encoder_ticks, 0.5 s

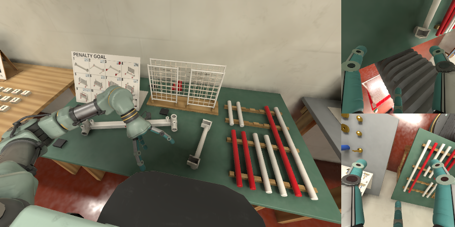R joints 120 51 -120 24 -126 132 23, 486 -643 355, 0 0 -100, 21 98 0, 142, tips 0 -82 147, 71 41 147, -71 41 147. L joints 51 50 -57 115 -108 100 -37, 353 136 111, -32 -54 -78, 50 -79 35, 142, tips 0 82 147, 71 -41 147, -71 -41 147. Torso joints 307. Base. Head 12 47. Camera 104 15 612, 67 14 -73, 20 -98 0
3417,2623,688,2319,612,3553,2313,142,0,-82,147,71,41,147,-71,41,147,2630,2612,1399,3360,825,3187,1624,142,0,82,147,71,-41,147,-71,-41,147,307,0,0,2048,2179,2579

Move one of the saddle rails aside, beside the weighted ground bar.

3418,2624,687,2321,612,3554,2314,142,0,-82,147,71,41,147,-71,41,147,2850,2516,1228,3334,654,3305,1462,142,0,82,147,71,-41,147,-71,-41,147,307,0,0,2048,2179,2579
